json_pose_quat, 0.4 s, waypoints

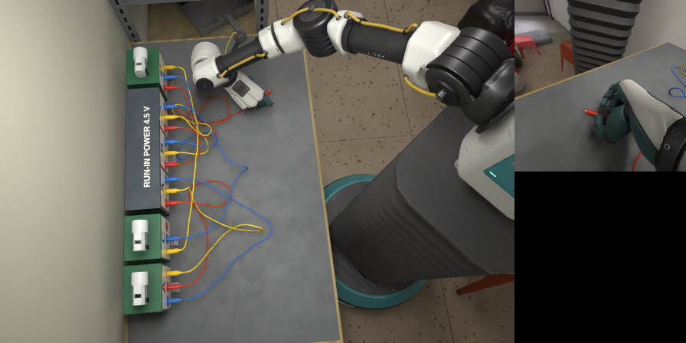R 79 -563 22, -47 4 -88, 8 100 0, 8, tips 17 30 106, 18 63 107, 7 43 74, -10 40 66, -22 39 60. Base. Camera 484 -182 1094, -20 -20 -96, -71 71 0
{"arm": {"position": [0.079, -0.563, 0.022], "rotation": [0.242, -0.038, -0.970, -0.012], "gripper": 0.008, "thumb": [0.017, 0.030, 0.106], "index": [0.018, 0.063, 0.107], "middle": [0.007, 0.043, 0.074], "ring": [-0.010, 0.040, 0.066], "little": [-0.022, 0.039, 0.060]}, "base": [0.000, 0.000, 0.000]}

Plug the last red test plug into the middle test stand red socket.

{"arm": {"position": [0.065, -0.562, -0.006], "thumb": [0.018, 0.030, 0.106], "little": [-0.021, 0.039, 0.060]}}
